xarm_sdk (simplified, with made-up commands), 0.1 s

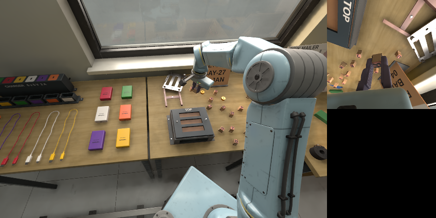R 477 403 122, 1 1 -100, 12 99 1, 18. Base. Camera -4 229 628, 45 35 -82, 62 -78 0
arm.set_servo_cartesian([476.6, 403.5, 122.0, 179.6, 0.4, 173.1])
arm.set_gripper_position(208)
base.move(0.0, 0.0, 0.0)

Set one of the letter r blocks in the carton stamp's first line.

arm.set_servo_cartesian([442.2, 372.2, 138.2, 179.6, 0.4, 156.8])
arm.set_gripper_position(144)
base.move(-0.1, 0.1, 0.0)
